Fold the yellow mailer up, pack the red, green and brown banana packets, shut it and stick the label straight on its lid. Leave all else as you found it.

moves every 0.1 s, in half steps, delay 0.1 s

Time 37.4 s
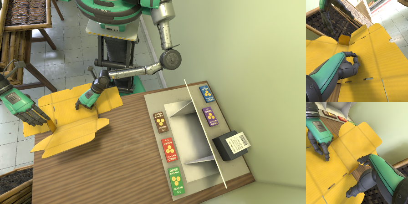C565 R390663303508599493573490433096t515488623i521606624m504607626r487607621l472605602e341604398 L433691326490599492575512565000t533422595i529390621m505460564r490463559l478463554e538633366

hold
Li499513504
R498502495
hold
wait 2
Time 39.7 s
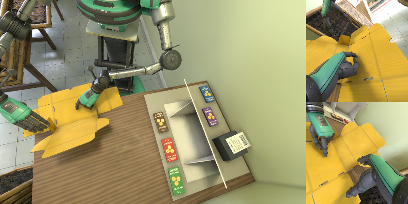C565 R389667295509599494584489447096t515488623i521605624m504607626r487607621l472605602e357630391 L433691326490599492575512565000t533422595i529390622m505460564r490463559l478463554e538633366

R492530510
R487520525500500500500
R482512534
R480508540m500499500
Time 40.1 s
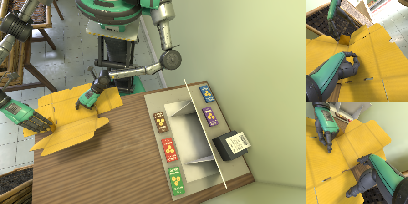C565 R387672298509599494586489450096t515488623i521605624m504608625r487607621l472605602e358631391 L433691326490599492575512565000t533422595i529390621m505460564r490463559l478463554e538633366

R481508544
R478506545m500496500
R477506547501502498500m500496501
R482502553495510490500m500496501 Li499513503
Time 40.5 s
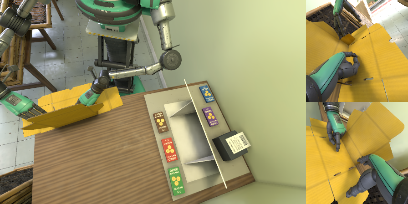C565 R383673307509599494586489450096t515488623i521605624m504608625r487607621l472605602e353632401 L433691326490599492575512565000t533422595i529390621m505460564r490463559l478463554e538633366

R486500561487516481500
R490498560483518475500m501500500
R493500557482520473500m500501500
R499502552480518472500m500502500
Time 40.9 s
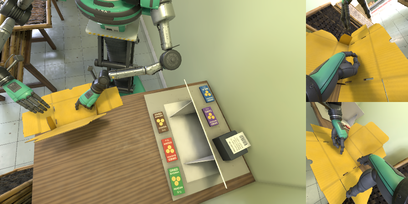C565 R381672320522596482577472443096t515488623i521605624m504605626r487607621l472605602e346632419 L433691326490599492575512565000t533422595i529390621m505460564r490463559l478463554e538633366

R505502548477518473500 Li499514504
R505504546475516475500
R505504546474516476500
R505506546475516475500
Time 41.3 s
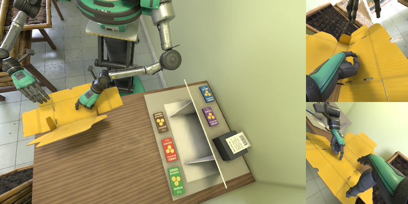C565 R383672330536586462562448441096t515488623i521605624m504606626r487607621l472605602e349636440 L433691326490599492575512565000t533422595i529390621m505460564r490463559l478463554e538633366

R505506546475518475500
R505506546475518475500
R507512542476516477500
R508536526474508476500 Li498514505
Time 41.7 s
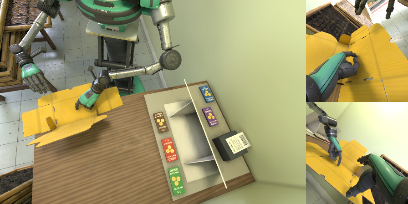C565 R385672339544569442544428446096t515488623i521605624m504606626r487607621l472605602e366645457 L433691326490599492575512565000t533422595i529390621m505460564r490463559l478463554e538633366

R513558505474502476500
R523560476479498482500 Li499514505
R527546458487496489500
R523512457497494497500
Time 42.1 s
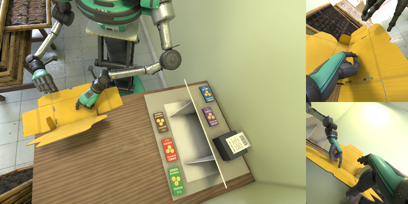C565 R389682338551551431531414459096t515488623i521605624m504606626r487607621l472605602e383655454 L433691326490599492575512565000t533422595i528390622m505460564r490463559l478463554e538633366

R519482464507492504500
R513470473516492514500
R514472477525492521500 Li500514503
R515476480528496522500t500506503
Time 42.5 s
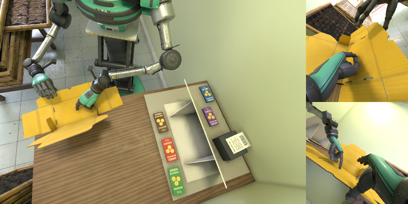C565 R392680332552559438538419455096t515482621i521605624m504606626r487607621l472605602e380655448 L433691325491599492575512565000t533422595i527390622m505460564r490463559l478463554e538633366

R516476478530498525500t500508503 L505522504507500492500i501513503
R517476474530502525500t500511504
R519478470530506523500t500513505 Li502513504
R519478464528514522500t500513505
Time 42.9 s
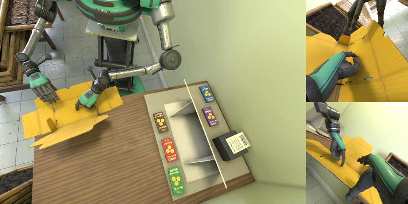C565 R395677329540579453551439440096t515482621i521605624m504606626r487607621l472605602e364648447 L433691325490599492575512566000t533422595i527390621m505460564r490463559l478463554e538633366

R519478458525520519500t501513505
R520480454520524515500t502513504 Li502514504
R521484452517526512500t503512504
R520490454513524506500 Li503514504
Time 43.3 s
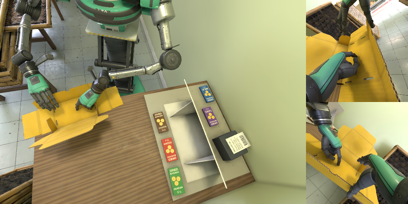C565 R397673321522591464549458423096t513489623i521605624m504606626r487607621l472605602e351638437 L433691325490599492574512566000t533422595i528390621m505460564r490463559l478463554e538633366

R521494458509520503500
R517494462505516504500t504505502
R517494463503512503500t504505502
R512496477502508501500t504506502
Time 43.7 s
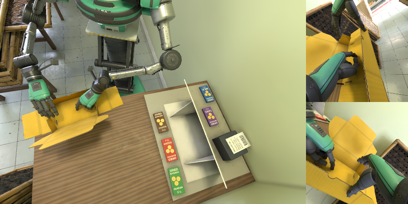C565 R400672313514594468540465415096t514489623i521605624m504606626r487607621l472605602e357644428 L433691325490599492574512566000t533422595i529390621m505460564r490463559l478463554e538633366

R506498489
Rt503506502
hold
R502498494501500498500 Li502515504
R505502480514496496500
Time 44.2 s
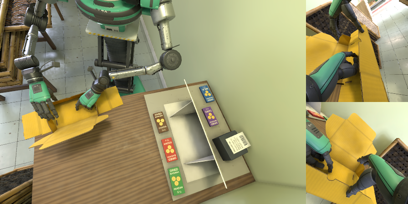C565 R401672311513594469538466414096t515489623i521605624m504606626r487607621l472605602e359646425 L433691325490599492574512566000t533422595i529390621m505460564r490463559l478463554e538633366

R507504467527494495500t503506502
R504504463530494493500
R500504470525494496500t500506502
R493502478515496499500
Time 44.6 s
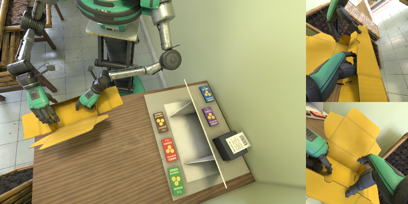C565 R402673307517597484540479411096t518488623i521605624m504606626r487607621l472605602e359645415 L433691325490599492574512566000t533422595i529390621m505460564r490463559l478463554e538633366

R486502485508500501500t498506501
R489506490511500504500t497506501
R496512494518500508500t495505501
R500512494521500512500
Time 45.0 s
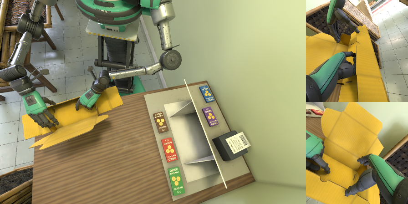C565 R400674304516599495542488410096t520490624i521605624m504606626r487607621l472605602e360643408 L433691325490599492574512566000t533422595i529390621m505460564r490463559l478463554e538633366

R499512496520500511500t494503501 Li501514504
R499510504514500507500
R499508516511500504500t495502500
R499508523508500503500l501499501
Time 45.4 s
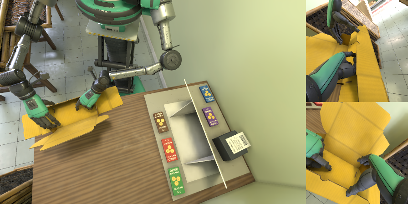C565 R400676305510599508542503409096t515490624i521605624m504606626r488607621l471606601e361641401 L433691325490599492574512566000t533422595i529390621m505460564r490463559l478463554e538633366

R499506523506500502500t498501500
R497506522506502502500t500501501l502498501
R495504521t502501501r499499501 Li501515504
R495504521504500501500
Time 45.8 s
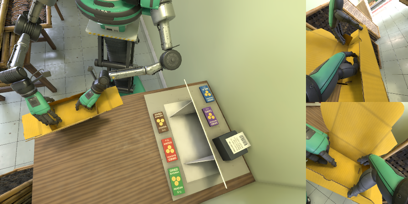C565 R400676310507599513542509410096t511488623i521605624m504606626r488607621l471605602e360641403 L433691325490599492574512566000t533422595i529390621m505460564r490463559l478463554e538633366

R497506522506500502500t503502501 Li500515504
R497506522506500502500t503502501l502498501
R495504520506500502500t503502501
R496502511t503502501
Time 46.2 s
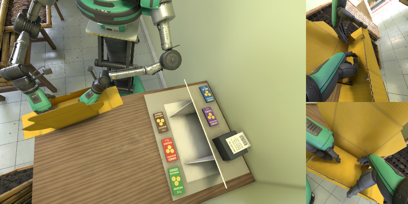C565 R399677315506599516542512410096t513488623i521605624m504606626r488607622l472604602e358641406 L433691325490599492574512566000t533422595i529390621m505460564r490463559l478463554e538633366

Rr498499500
Rt502501500 Li501514504
Rt502501500
R500502500504500501500
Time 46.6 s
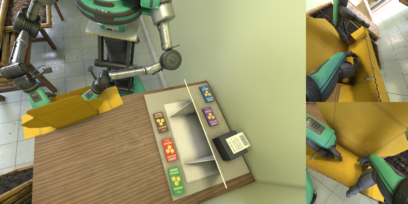C565 R399677317505598518542514410096t515489623i521605624m504606626r487606622l472604603e357640407 L433691325490599492574512566000t533422595i529390621m505460564r490463559l478463554e538633366

R500510500513500505500t501500500r499500500
R498518499521502507500
R498520499526502511500
R498518499526500511500t500501501r498501499l502499500
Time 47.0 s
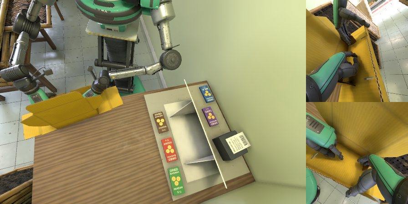C565 R399679317503597525541522411096t516488623i521605624m504606626r488606622l472603603e359640404 L433691325490599492574512566000t533422595i529390621m505460564r490463559l478463554e538633366

R498514499519500506500
Rt500502501l503499501
R496512501t500502501
R496514499r497501500l504499500
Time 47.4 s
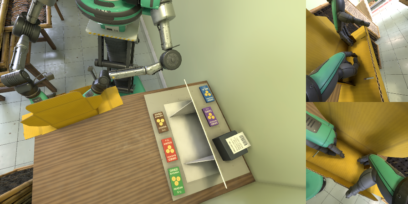C565 R399679318498594535539533414096t516487623i521605624m504606626r488607621l471604602e361639398 L433691325490599492574512566000t533422595i529390621m505460564r490463559l478463554e538633366

Rt500502501l504498501 Li501515504
Rt499503501r497500501
Rl505498501 Li501516505
Rr496500501l504499500
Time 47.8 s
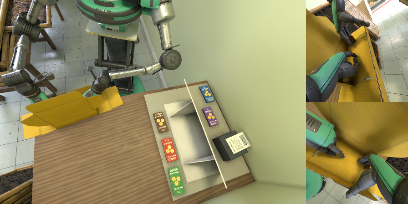C565 R399680318498594534539532414096t515487623i521605624m504606626r488608621l471604603e361639399 L433691325490599492574512566000t533422595i529390621m505460564r490463559l478463554e538633366

hold
R496516501r496499500l504500499
Rr496498500 Li501515504
Rt500504501l505502498
Li502515504
Rr495500500l505503498
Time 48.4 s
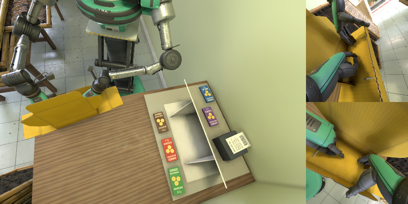C565 R399680317497594534539532414096t515488623i521605624m504606626r488606622l472602603e361639399 L433691325490599492574512566000t533422595i529390621m505460564r490463559l478463554e538633366

Rt499503501
R497516501l505503498
Rl505502498
R496516499
hold
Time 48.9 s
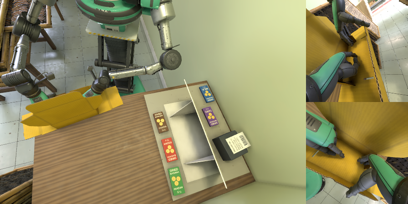C565 R399680318497594534539532414096t515487623i521605624m504606626r488608621l471604602e361639399 L433691325490599492574512566000t533422595i529390621m505460564r490463559l478463554e538633366

Rr495499501 L503500510i501515503
Rr495499501l505503498 L506462515502500494500
Rt500504501 L511432525495496502500e529482501
L521420539485490512500i500498500e548492521
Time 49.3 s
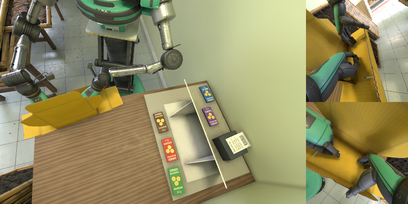C565 R399680317497594534539532414096t515487623i521605624m504606626r488607622l471603603e361639399 L434688327492599493574511566000t533422595i530401624m505460564r490463559l478463554e539632366

Rl505503498 L536436557481486519500i499491498e563508545
Rt500504501l505503498 L547458567478484520500i499489497e569518564
Rt500505502r495498501 L554478571479484518500i499490497e569518576
Rr495497501 L557494574482484517500e566514586
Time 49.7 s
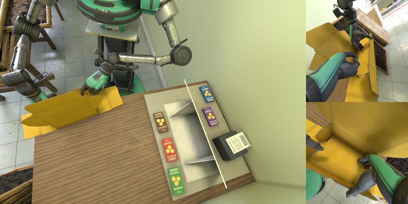C565 R399680317497594534539532414096t515488623i521605624m504606626r487608621l471604602e361639399 L442673340480595476564531570000t533422595i529395622m505460564r490463559l478463554e552633374

L549510580482484515500e553516586
Rl506502498 L533522588483486513500e534524581
L516532584486488510500e511530572
Rl507502499 L503542573491488508500e495532558
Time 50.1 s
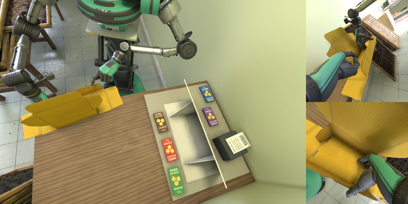C565 R399680317497594534539532414096t515488623i521605624m504606626r487607622l471604602e361639399 L452676357473589462552546572000t533422595i529390621m505460564r490463559l478463554e563637391

Rr496497501l507501499 L496552547494492504500
L501560515
Rl506502498 L512550483500504500500
L523526457502514501500
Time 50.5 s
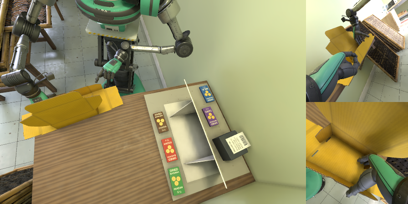C565 R399680317497594534539532414096t515489623i521605624m504606626r487607622l471604602e361639399 L452686365472586457547551572000t533422595i529390621m505460564r490463559l478463554e562642400

Rr496497500l505502498 L526506441502522501500
L520498435500526500500
Rt500504501l505503498 L507498430500528500500
Rl504503498 L494496430501530498500
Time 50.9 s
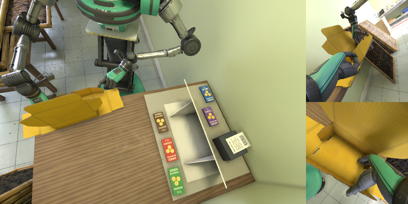C565 R399680317497594534539532414096t516491624i521605624m504606626r487605621l471604602e361639399 L456688353466586462558551563000t533422595i529391621m505460564r490463559l478463554e568634396

Rt500501500r496499501 L482496435501530498500e494474449
Rt499497499 L469498441502532501500i499499500e482480441
R499514504t499495499r497498502l505500500 L457498452502530501500
R503512503r499498501 L447500465500528500500i499498500
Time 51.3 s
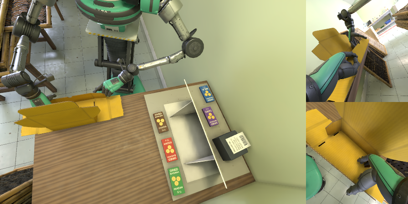C565 R398681317497594535538533414096t515491624i521605624m504606626r485607621l468607601e361639399 L452687341458586472571551548000t533422595i529392622m505460564r490463559l478463554e567628386

R502512505l509499501 L444502483500520500500i499497499
R502510505r500494502l509500500 L454502499501510498500i499496499
R502512505m501501500r500494502l508502499 L461502510r500499500
R504514506r501494502 L466504514i498495498
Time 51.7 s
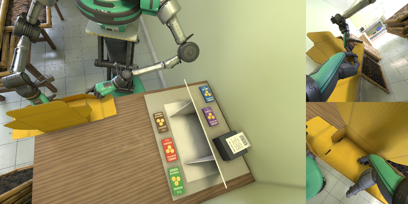C565 R398682317498593536538534414096t515488623i521605624m503604626r485609621l471602604e361639398 L442687339454586477577551538000t533422595i530393623m505460564r490463558l478463554e560628377

Rm502503500 L472504514
R504514506r500495502l505504498 Li497494498
R503514503m503505500l503504497 L499488497500496500500i497493498
R501514503m503504500r501502500l500502499 L516470491500490500500i498493498r500500501
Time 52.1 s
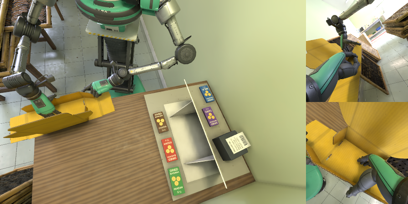C565 R398682317498594535538533414096t515488623i521605624m503604625r487604623l474603602e361640399 L438688341455586477577551539000t533422595i529392622m505460564r490462558l478463554e557630376

R501516504m503505500r501503499l499501500 L530448493499482502500e530472506
Rl498500500 L539432505498478506500i499494497
Rm502504500l498499501 L554442523495480509500i499495497
L571472541492484512500i501502500
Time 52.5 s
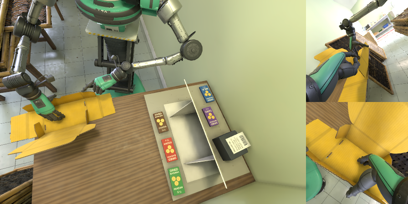C565 R398683317499594534539532414096t515487623i521605624m505605625r488607622l473604602e361640399 L445676341455584470570554547000t533422595i527385620m505460564r490462559l478463554e563625378

R502516505m501505500 L583496547488486515500i501505502
R502516505 L586510551488488515500e557478598
Rm501505501 L584522550488490515500e546466577
L581538547488490515500e531470557
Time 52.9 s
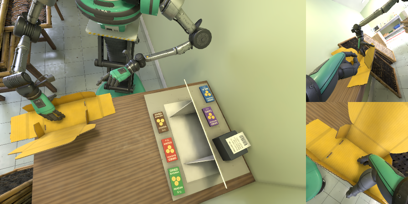C565 R398683317499594534539532413096t515487623i521605624m504606624r488607622l472604602e361640399 L462675351451577459560564549000t533422595i528389621m505460564r490462559l478463554e576622397

L574554542487490514500e517484537
L567568540487492514500
L560576535488494515500
Rt501502501 L558580535489494513500
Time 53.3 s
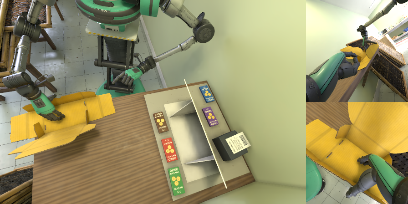C565 R398683317499594534539532413096t515487623i521605624m504606625r488607622l472604602e361639399 L478686359446567449549574546000t533422595i528390621m505460564r490462559l478463554e580619406

Rm501506501 L544562526490496509500
L521530512
hold
Rm501506500 L499500497
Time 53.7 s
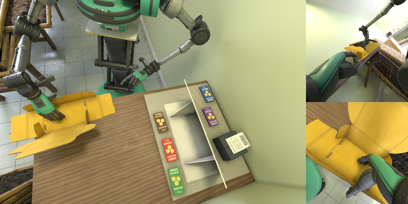C565 R398682317499594534539532413096t515488623i521605624m504606626r488607622l472604602e361639399 L485696363444561444543579542000t533422595i528390621m505460564r490462559l478463554e578624408

hold
Rm501507499
hold
L499500496
R501516504
Rm501507499 L501500496
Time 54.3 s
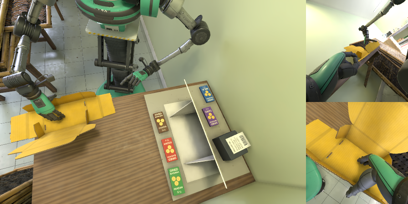C565 R398682317499594534539532413096t515488623i521605624m504606625r488607622l472604602e361639399 L485696363444561444544579543000t533422595i528390621m505460564r490462559l478463554e578624408

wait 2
Li500501500
Rt500502500 Lt500507508i499501501m500501504
Rm501507500 Lt497527523i497502502m500500522r500504512l501502503
Rt500501500 Lt490561531i494503502m499474552r499492544l501502527
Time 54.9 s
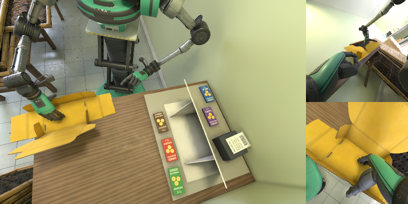C565 R398683317499594534539532414096t515489623i521605624m504606625r488607622l472604602e361639399 L485696363444561444544579543000t533425599i528390622m505461566r490462559l478463554e578623408

Lt486571522i494504502m499441555r497459561l498479550
Lt486561507m499442537r498430548l492441547
Rt500501500 Lt490539497m500462511r498438520l493432521
Rt500502500 Lm500482500l497456500
